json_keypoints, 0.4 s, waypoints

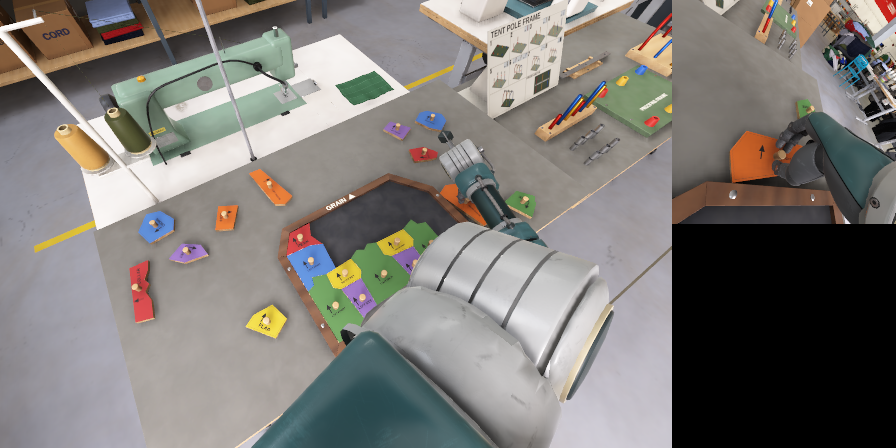R 186 -647 28, 1 0 -100, -49 -87 0, 18, tips 15 31 125, 24 64 125, 6 64 125, -10 40 66, -21 39 59. Base. Head -44 59. Camera 98 -53 697, 37 -35 -86, -70 -72 0
{"arm": {"points": [184.9, -647.1, 148.0, 194.9, -630.7, 28.1, 176.2, -663.7, 28.0], "thumb": [15.1, 30.8, 124.7], "index": [23.6, 63.8, 125.3], "middle": [6.4, 63.9, 125.3], "ring": [-10.2, 40.1, 65.6], "little": [-21.4, 38.6, 59.3]}, "base": [0.0, 0.0, 0.000], "head": [-0.773, 1.034]}

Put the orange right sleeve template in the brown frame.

{"arm": {"points": [184.6, -646.9, 145.1, 190.7, -637.5, 25.1, 179.8, -656.7, 25.1], "thumb": [15.1, 39.9, 124.8], "index": [23.6, 55.8, 125.3], "middle": [6.5, 55.4, 125.3], "ring": [-10.3, 40.1, 65.5], "little": [-20.6, 38.8, 58.9]}, "base": [0.1, 0.0, 0.000]}
